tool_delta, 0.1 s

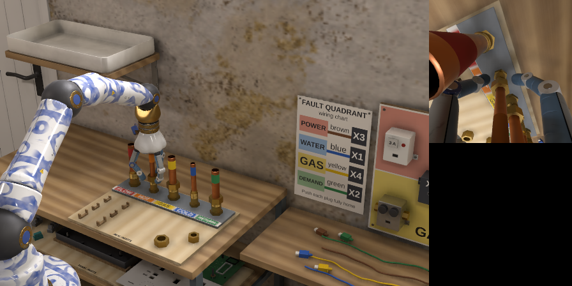R -205 925 1671, 0 100 0, 100 0 8, 40, tips 0 -27 146, 25 15 146, -24 14 146. Base. Camera 994, -1 44 90, 100 2 0

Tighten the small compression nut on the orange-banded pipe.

R500500500500500445499t500500500i500499500m500500500 B500500500
